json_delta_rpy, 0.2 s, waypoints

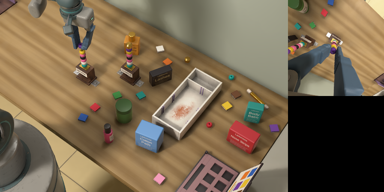R 451 124 167, 0 -1 -100, -34 94 -1, 16. Base. Camera -119 -652 1176, 44 39 -81, 66 -75 0

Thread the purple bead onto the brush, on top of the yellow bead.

{"arm": {"position": {"x": 0.6, "y": 0.1, "z": -6.7}, "rotation": {"roll": 0.1, "pitch": -0.1, "yaw": 0.0}, "grip": 0.14}, "base": {"forward": 0.1, "left": 0.2, "turn_left": 0.0}}
